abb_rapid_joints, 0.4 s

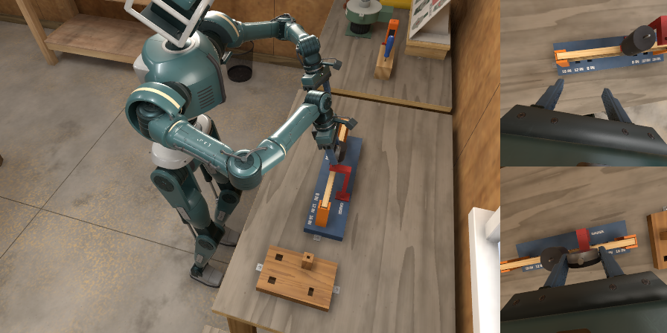R joints 84 19 -81 89 -115 89 67, 547 -39 234, 36 1 -93, 2 -100 0, 55. L joints 66 54 -58 122 -111 91 41, 455 196 240, 35 -13 -93, -34 -94 1, 72. Torso joints 483. Base. Camera 592 -898 1128, -24 61 -75, 94 33 -4
T_ROB_R: MoveAbsJ [84.4,19.3,-80.7,89.3,-114.7,89.0,66.9], vmax, fine, tool0;
T_ROB_R: g_MoveTo 54.9;
T_ROB_L: MoveAbsJ [65.7,53.9,-58.1,121.5,-110.5,90.6,40.9], vmax, fine, tool0;
T_ROB_L: g_MoveTo 71.6;
Set_torso [482.5];
Set_base [0.0,0.0,0.0];

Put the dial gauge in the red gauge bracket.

T_ROB_R: MoveAbsJ [83.5,19.4,-81.2,89.3,-115.6,88.1,67.1], vmax, fine, tool0;
T_ROB_R: g_MoveTo 44.9;
Set_base [0.0,0.1,0.0];
